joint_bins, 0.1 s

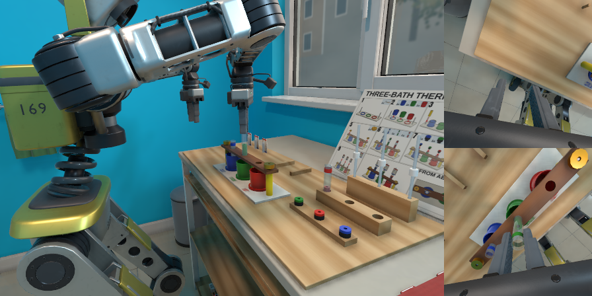R joints 107 4 -102 85 -72 81 -72, 415 52 174, 0 0 -100, -50 -86 0, 17. L joints 103 88 -94 127 -84 97 -124, 315 355 173, 0 0 -100, 30 -95 0, 36. Torso joints 367. Base. Camera 144 -662 325, 26 93 -26, 96 -28 -5

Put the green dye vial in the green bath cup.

128 127 123 129 128 122 128 26 127 128 127 128 127 127 128 83 129 128 128 128
